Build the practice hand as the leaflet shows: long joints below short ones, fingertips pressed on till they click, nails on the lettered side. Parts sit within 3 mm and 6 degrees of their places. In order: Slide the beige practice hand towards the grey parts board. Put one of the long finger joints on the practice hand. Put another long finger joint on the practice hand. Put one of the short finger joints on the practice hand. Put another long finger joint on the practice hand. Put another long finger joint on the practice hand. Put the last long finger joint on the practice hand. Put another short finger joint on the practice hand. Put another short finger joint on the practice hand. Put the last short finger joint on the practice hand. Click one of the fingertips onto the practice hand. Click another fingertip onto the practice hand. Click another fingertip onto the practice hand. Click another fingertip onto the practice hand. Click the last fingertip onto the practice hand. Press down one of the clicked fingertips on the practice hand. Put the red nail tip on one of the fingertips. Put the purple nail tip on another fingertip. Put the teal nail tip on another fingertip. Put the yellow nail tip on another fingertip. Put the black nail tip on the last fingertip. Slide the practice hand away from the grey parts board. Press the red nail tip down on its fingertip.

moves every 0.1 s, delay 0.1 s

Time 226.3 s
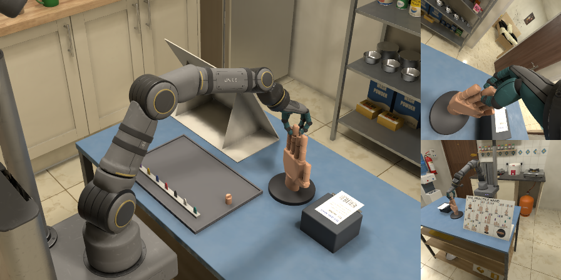C537 R557726564507600499598493519016t512524604i521551605m505553605e467665511

Rt501495501
Rt501498501
R500499499
R501496499500500504500t500501500
R501493499501499508500
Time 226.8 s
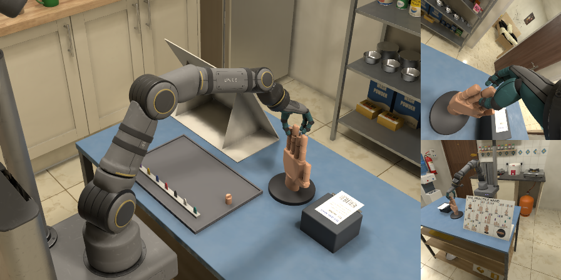C537 R557726564507600499598493519029t513518605i521560605m505560605e467665511

R502491499
R501491500500500505500
R501493500
R501496500500500501500
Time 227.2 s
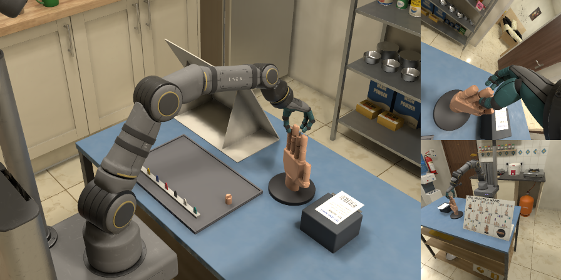C537 R557724564501600500598499520028t513519605i521560605m505560605e469666510

R501498499
hold
hold
hold
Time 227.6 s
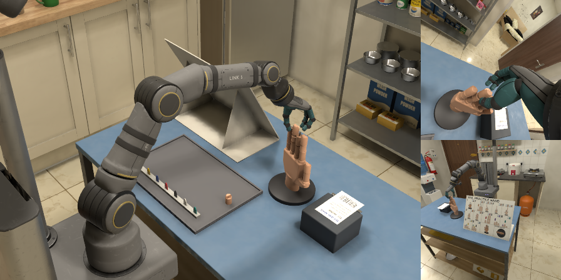C537 R557723564500600500598500520028t513519605i521560605m505560605e470666510

hold
Rt500503500i499496500m501497500
Rt500509500i499491500m501492500
Rt500505500i500495500m500495500
Rt501509498i500496499m500496499
Rt502518494i499492497m499492497
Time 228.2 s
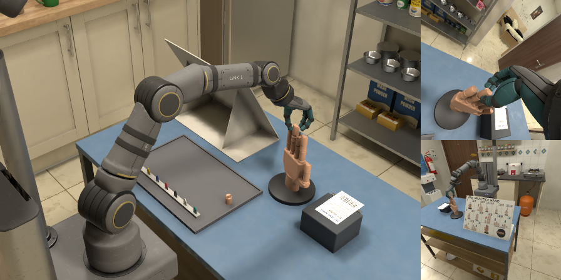C537 R557723564500600500598500520017t513524605i520554606m506555605e470666510

Rt503527488i498487495m499488494
Rt503526488i498487495m499488494
R501501500i498486495
R501503500m500489495
